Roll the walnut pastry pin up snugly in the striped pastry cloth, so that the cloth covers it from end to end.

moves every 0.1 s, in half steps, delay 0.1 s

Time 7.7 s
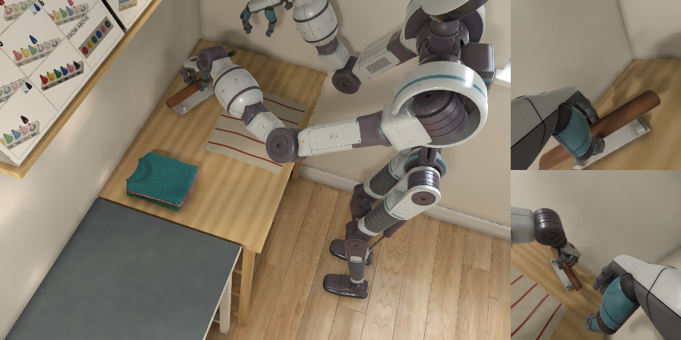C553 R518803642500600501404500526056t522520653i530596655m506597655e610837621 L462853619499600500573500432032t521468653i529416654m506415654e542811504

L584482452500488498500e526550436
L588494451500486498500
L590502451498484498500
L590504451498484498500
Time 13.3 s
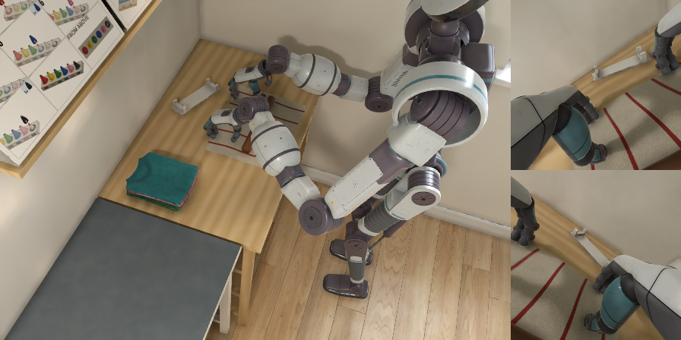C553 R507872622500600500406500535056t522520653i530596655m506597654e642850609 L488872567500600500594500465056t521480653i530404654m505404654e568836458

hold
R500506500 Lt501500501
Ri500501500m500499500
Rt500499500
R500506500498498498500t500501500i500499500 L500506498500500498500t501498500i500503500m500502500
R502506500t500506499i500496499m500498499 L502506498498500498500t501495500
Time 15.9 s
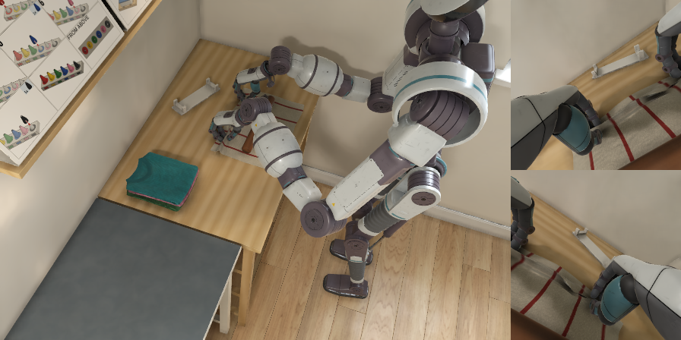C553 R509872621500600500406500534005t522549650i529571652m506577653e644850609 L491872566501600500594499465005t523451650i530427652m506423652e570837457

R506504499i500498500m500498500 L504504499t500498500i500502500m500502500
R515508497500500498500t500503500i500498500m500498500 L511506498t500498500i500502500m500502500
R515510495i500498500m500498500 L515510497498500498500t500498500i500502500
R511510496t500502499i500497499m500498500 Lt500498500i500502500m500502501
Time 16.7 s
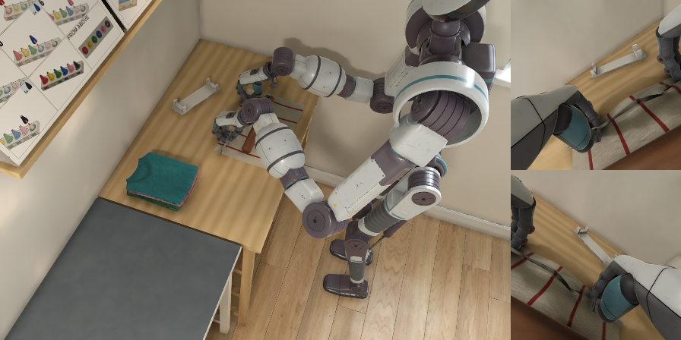C553 R512873620500600499406500535000t522553649i529568652m506571652e646851608 L493872566501600500594499465000t523449650i530430653m506428653e571837456

R491508503 L493510503
R487508506 L487508504m500501500
R482506507i500498500 L483508505
R482508507m500500501 L481506507t500495498i500503499
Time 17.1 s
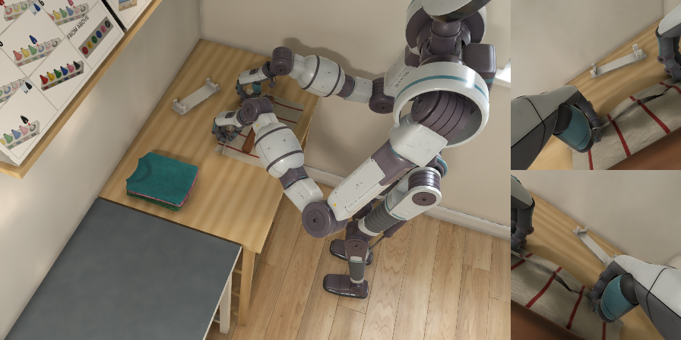C553 R511873620501600499406501535000t522552650i529567652m506571652e644850609 L492873566502600500594498465000t523449651i530431652m506430652e570837457

R487508504t501504499
hold
L496506499
R498508502t501505499i500498500m500500501
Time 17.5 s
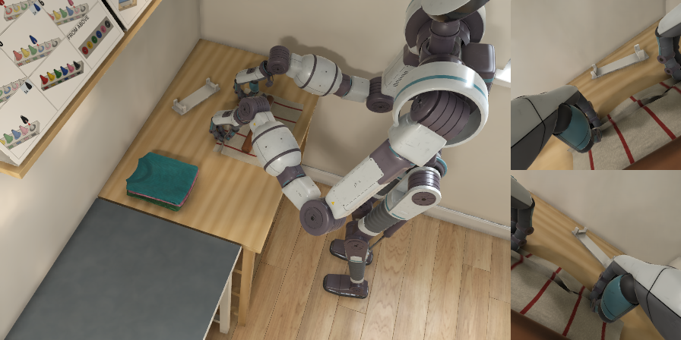C553 R509873621501600499406501535000t522551650i529566652m506570652e643850609 L490873567502600500594498465000t523449650i530431652m506430652e569837458

hold
hold
R500502500t501506498i500497499 L498500500
R502494498t501507498m500499500 L502492498
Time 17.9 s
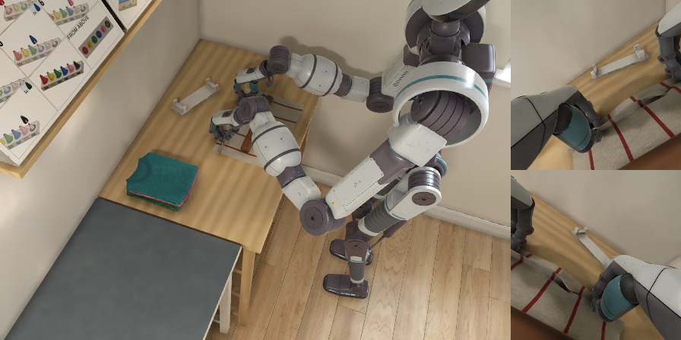C553 R509872621501600499406501535000t522552651i530566653m506569653e643850609 L490872567502600499594498465000t523449650i530431652m506430652e569837458

R507480497 L507480497
R515466495 L513468494
R522466492i500495499 L522466492
R524474490t500493503i500503502m499502502 L526474490500500500500
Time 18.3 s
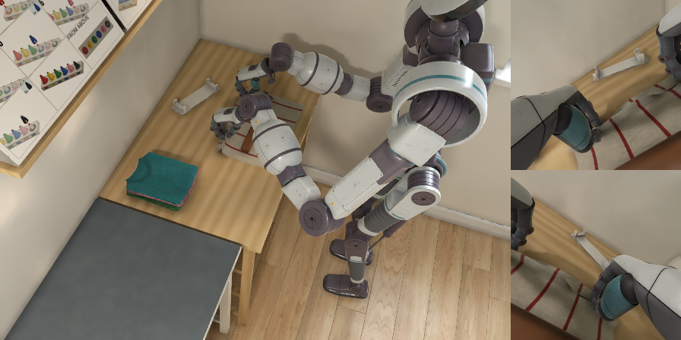C553 R511867620500600499406501535000t522553650i530567653m506568653e644850609 L493867566502600500594498465000t522449650i530431652m506430652e569837457

R515486495t500496503i500500502m499499502 L517486495
Rt500498502i500498501 L504498499
Rt500503501i500495500m500496500
Rt500503499i500497499m500499499 L500500500
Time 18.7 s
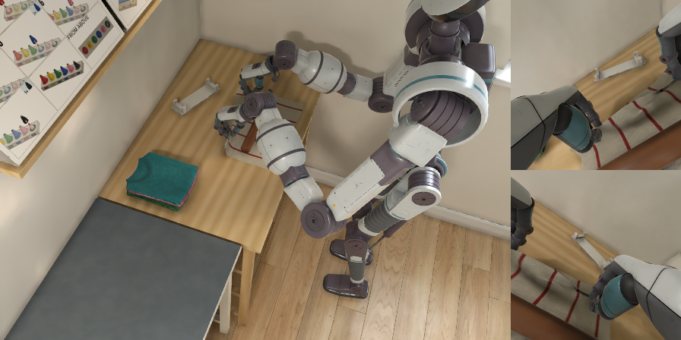C553 R513865619501600499406501535000t522549653i530567655m505568655e645850609 L495865565501600500594499465000t522449650i530431652m506430652e570837456

R500500500t501508498i500494498m501497499
Rt501512496i500492497m501496499
Rt500504499i500496499m500498500 L500502500
hold
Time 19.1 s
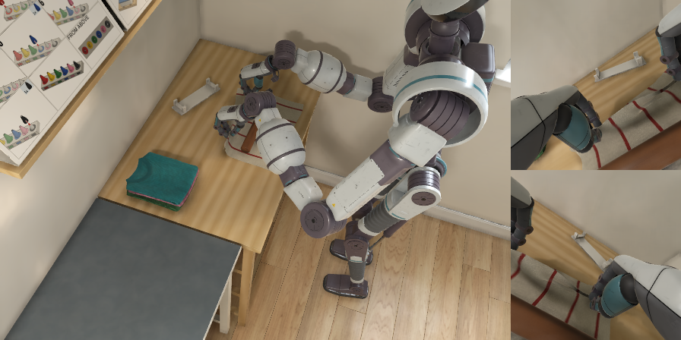C553 R513864619501600499406501535000t521552653i530566655m506564654e644850609 L495864565502600499594498465000t522449650i530431652m506430652e569837456

Ri499497499
Rt500502499
Ri500497499
hold
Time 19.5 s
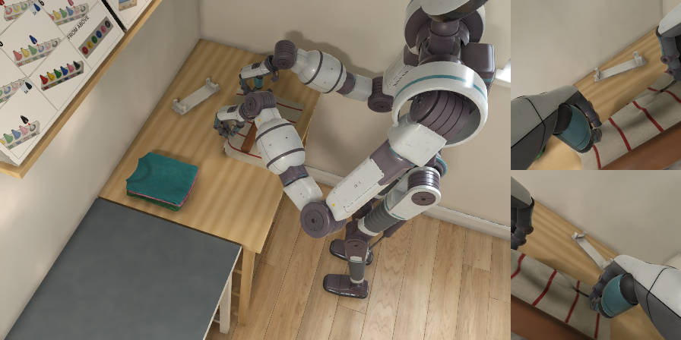C553 R513864619501600499406501535000t521551653i530565655m506564654e644850609 L495864565502600499594498465000t522449650i530431652m506430652e569837456

hold
R496502501t501501499i500499499m500502500
R489502504t500493500i500506500m500509501
R485502505t500484501i500515502m500515501
R485504505t500482501i500517501m500515501
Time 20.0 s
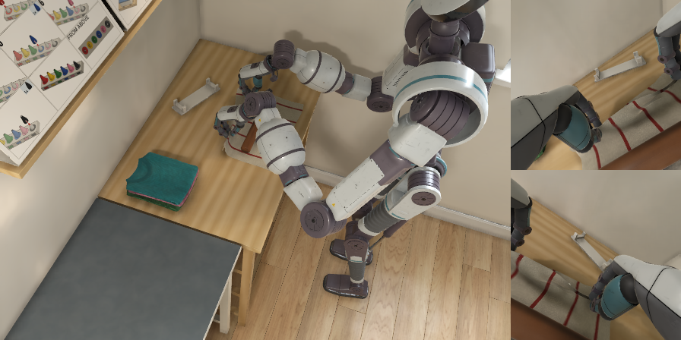C553 R512865620501600499406501535000t521548653i530568655m506569654e643850609 L495864565502600499594498465000t522449650i530431652m506430652e569837456

R485508505i500513499m500512500
R485508505
R487512506
R491514504
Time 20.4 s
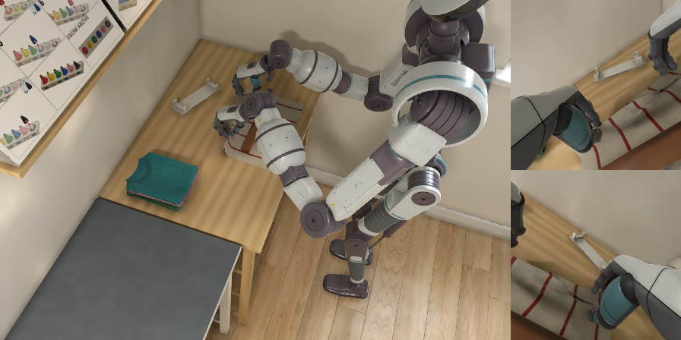C553 R508866621501600499406501535031t521532653i530583654m506584654e640849610 L495864565502600499594498465000t522449650i530431652m506430652e569837456

R498516502
R500514500502500502500
R500512500
R500508500
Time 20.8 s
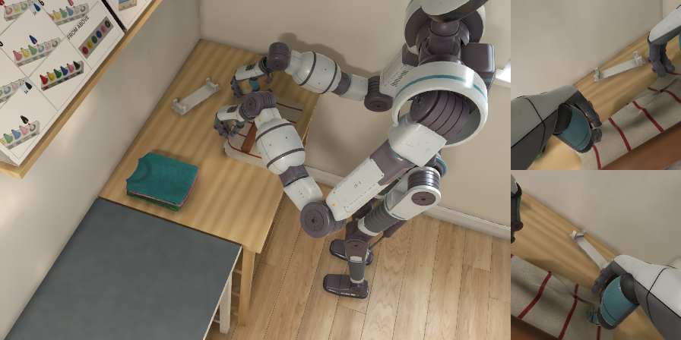C553 R508869622500600500406500535032t521532653i530584654m506584654e641850609 L495864565502600499594498465000t522449650i530431652m506430652e569837456

R500504500
hold
hold
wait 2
R500506500
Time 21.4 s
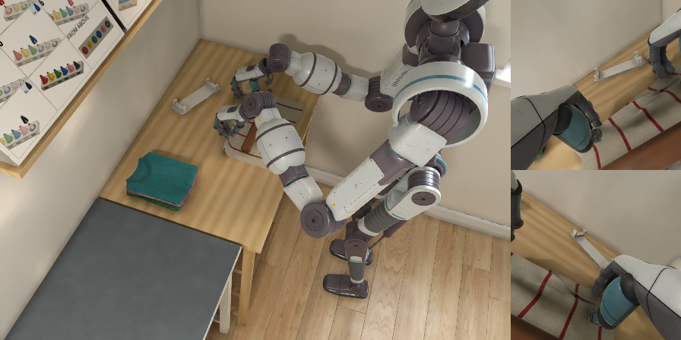C553 R508870622500600500406500535032t521532653i530584654m506584654e641850609 L495864565502600499594498465000t522449650i530431652m506430652e569837456

R500514500
R500518500
R500512500
R500510500
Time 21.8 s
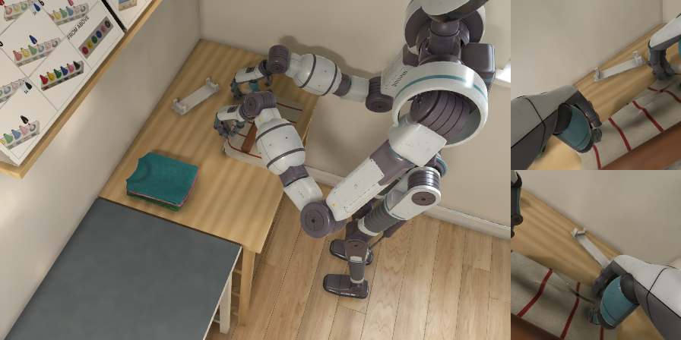C553 R508872622500600500406500535032t521531653i530584654m506584654e642850609 L495864565502600499594498465000t522449650i530431652m506430652e569837456

hold
Rt501500500
hold
Ri499501501
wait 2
